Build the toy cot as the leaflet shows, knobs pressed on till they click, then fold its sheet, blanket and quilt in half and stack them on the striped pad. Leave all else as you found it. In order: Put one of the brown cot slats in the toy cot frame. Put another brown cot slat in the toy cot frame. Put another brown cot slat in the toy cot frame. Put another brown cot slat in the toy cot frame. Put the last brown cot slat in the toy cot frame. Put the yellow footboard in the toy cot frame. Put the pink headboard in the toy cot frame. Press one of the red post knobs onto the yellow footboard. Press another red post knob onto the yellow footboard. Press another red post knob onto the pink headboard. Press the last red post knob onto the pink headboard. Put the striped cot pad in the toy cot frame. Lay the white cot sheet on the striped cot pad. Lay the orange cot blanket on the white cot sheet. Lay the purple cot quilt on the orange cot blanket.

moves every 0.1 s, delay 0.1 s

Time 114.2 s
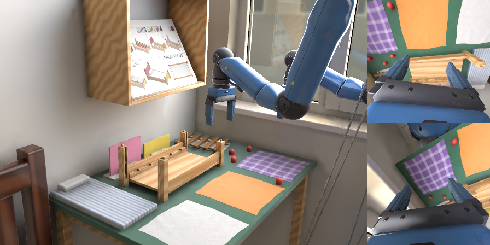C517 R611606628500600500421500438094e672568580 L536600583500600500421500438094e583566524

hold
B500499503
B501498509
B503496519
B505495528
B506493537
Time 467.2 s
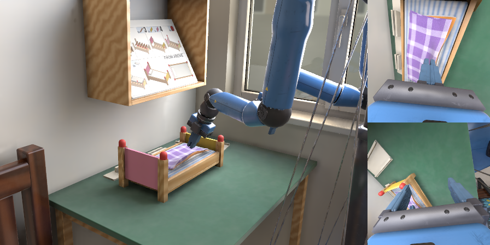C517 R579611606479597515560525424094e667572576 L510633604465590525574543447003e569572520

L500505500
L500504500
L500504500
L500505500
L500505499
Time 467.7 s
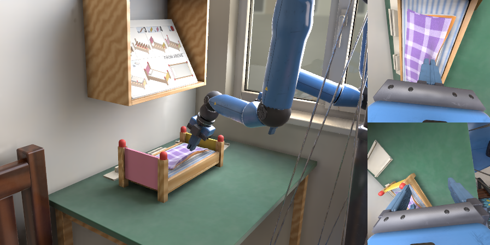C517 R579611606479597515560525424094e667572576 L510636605465590525574543447003e569571521

L500505499
L500505500
L500504500
L501504500
L501505500
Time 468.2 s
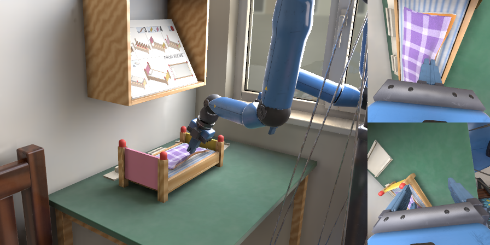C517 R579611606479597515560525424094e667572576 L510638604465590525573543447003e569571521

L500505500
L500505500
L500505500
L500505500
L500505500
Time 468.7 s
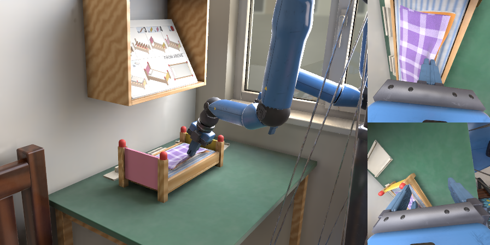C517 R579611606479597515560525424094e667572576 L510641604465590525573543447003e569571521

L500504500
L500504500
hold
hold
hold
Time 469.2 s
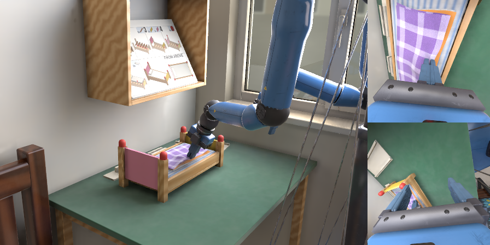C517 R579611606479597515560525424094e667572576 L510643604465590525574543447003e568571522

hold
L500498500
L500496500
L500493500
L500490500
L501488499
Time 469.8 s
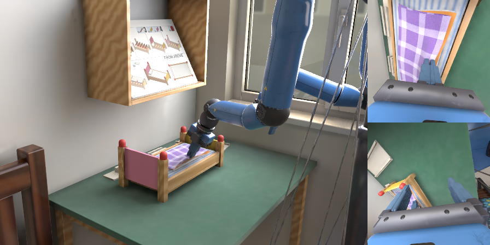C517 R579611606479597515560525424094e667572576 L510641604465590525573543447003e569571521

L501487498
L502487497
L503487496
L503487496
L503488495
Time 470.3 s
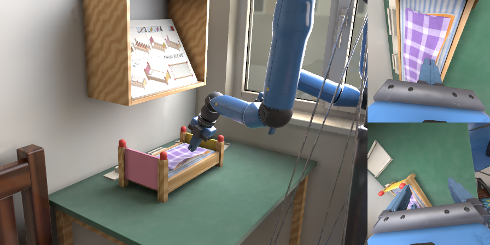C517 R579611606479597515560525424094e667572576 L512633603465590525573543447003e570572518

L504489493
L504488494
L504488494
L504489494
L503493496
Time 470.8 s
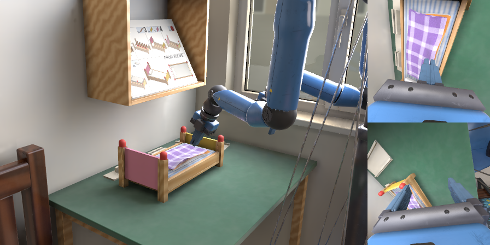C517 R579611606479597515560525424094e667572576 L514627599465590525573543447003e573572514

hold
hold
hold
L506494489499502500540
L513488478498503500540
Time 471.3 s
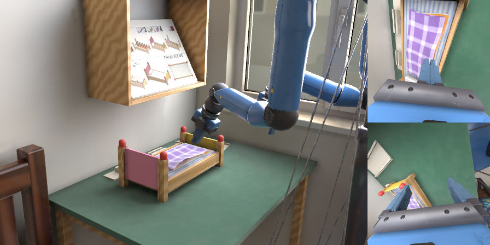C517 R579611606479597515560525424094e667572576 L515625597466591525573542446003e574572512

L516486473498503500540
L516486473498503500540
L516487474498503500540
L515487474498503500540
L515487474498503500540
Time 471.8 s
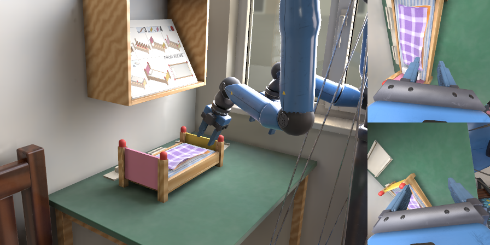C517 R579611605479597515560525424094e667572576 L525617583467591524569540440060e581571498

L515487475498503500534
L515487475498503500500
L515487474498503500500
L514488476499503500500
L513489479499503499500
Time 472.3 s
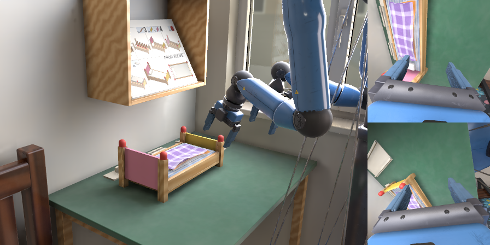C517 R579611605479597515560525424094e667572576 L533610569469592523566539435094e588566485

L510491482498502499500
L508493486498501500500
L506495490
L504497493500501500500
L502498496
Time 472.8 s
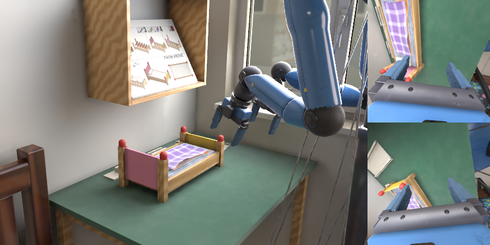C517 R579611606479597515560525424094e667572576 L538606561470593522564537433094e591563478

L500499499
hold
hold
hold
hold
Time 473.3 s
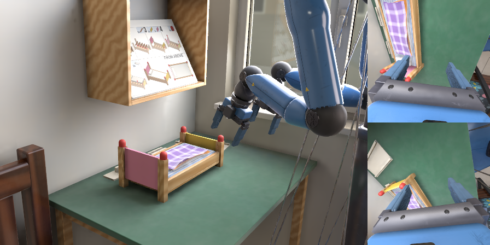C517 R579611606479597515560525424094e667572576 L538606561470593522564537433094e591563478

hold
hold
hold
hold
hold
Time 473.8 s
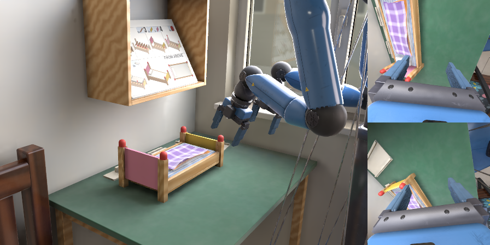C517 R579611605479597515560525424094e667572576 L538606561470593522564537433094e591563478

done
